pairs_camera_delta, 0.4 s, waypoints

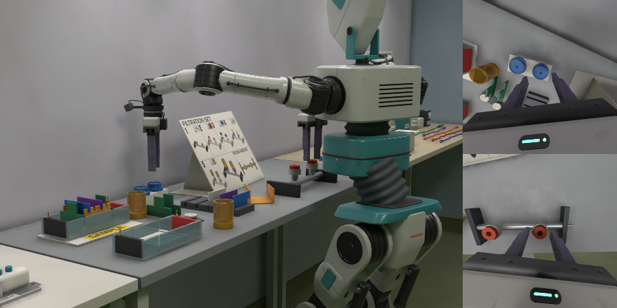R 305 11 2468, 0 99 15, 68 -11 72, 56. L -257 39 2166, 0 99 15, 5 -15 99, 64. Base. Camera 1281, 0 -99 -15

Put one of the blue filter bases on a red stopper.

R: position x=+1 y=-7 z=-1 | base forward=+0 left=+0 turn_left=+0.0
